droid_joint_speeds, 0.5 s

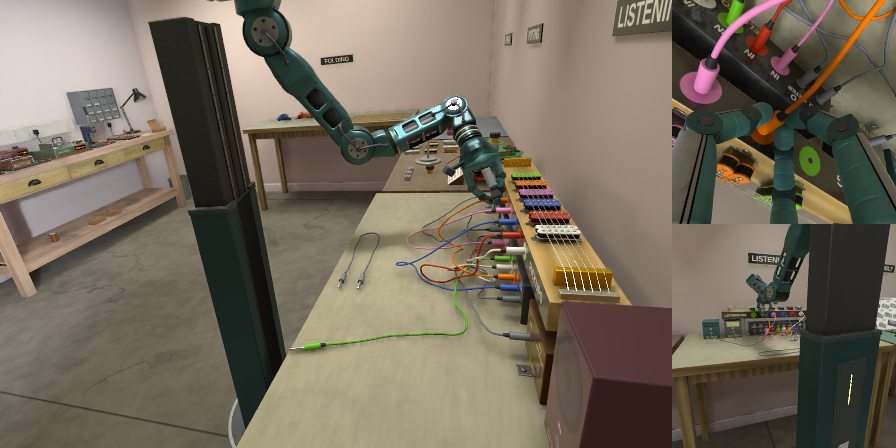R joints -8 28 83 -49 -93 -85, 604 -35 153, 37 -11 -92, 1 99 -11, 9, tips 0 -21 152, 8 5 152, -7 4 151. Torso joints 811. Base. Camera 345 -1006 505, -14 91 -38, 99 11 -10

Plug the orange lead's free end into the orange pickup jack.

[-0.04, -0.05, 0.28, -0.05, -0.20, -0.15, 0.80, 0.000, -0.017, 0.001, 0.025, 0.015, 0.001, -0.024, 0.014, 0.002, 0.000, 0.001, 0.000, -0.001]
